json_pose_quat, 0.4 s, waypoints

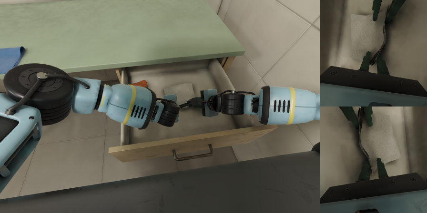R 547 -230 645, 59 29 -75, 78 1 62, 20. L 542 -124 646, 58 -30 -75, -79 -1 -61, 20. Base. Head -8 58. Camera 216 -9 1179, 52 -7 -85, -14 -99 0
{"right": {"position": [0.547, -0.230, 0.645], "rotation": [0.132, 0.623, 0.699, 0.326], "gripper": 0.020}, "left": {"position": [0.542, -0.124, 0.646], "rotation": [0.123, -0.631, 0.692, -0.329], "gripper": 0.020}, "base": [0.000, 0.000, 0.000], "head": [-0.140, 1.014]}

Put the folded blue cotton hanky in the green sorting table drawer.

{"right": {"position": [0.540, -0.230, 0.652], "rotation": [0.136, 0.624, 0.696, 0.329]}, "left": {"position": [0.535, -0.124, 0.655], "rotation": [0.128, -0.629, 0.693, -0.327]}, "head": [-0.139, 1.012]}
